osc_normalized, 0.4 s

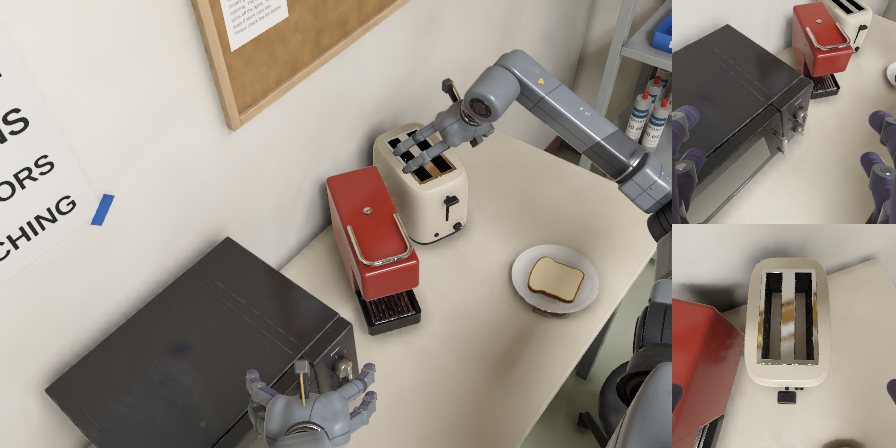R 572 -687 308, 44 -31 -85, -59 -81 -1, 151, tips 22 -106 163, 22 106 164, -22 106 164, -22 -106 164. L 540 3 416, 37 -64 -67, -89 -46 -5, 151, tips 22 88 176, 22 -88 176, -22 -88 176, -22 88 176. Camera 243 354 1301, 34 -56 -75, -90 -42 -9

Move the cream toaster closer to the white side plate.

[0.011, -0.035, -0.043, -0.011, 0.016, -0.065, -1.00, 0.000, 0.000, 0.000, 0.000, 0.000, 0.000, 0.000, 0.000, 0.000, 0.000, 0.000, 0.000, 0.000, 0.000, 0.000, 0.000, 0.000, 0.000, -1.00, 0.000, 0.000, 0.000, 0.000, 0.000, 0.000, 0.000, 0.000, 0.000, 0.000, 0.000, 0.000]
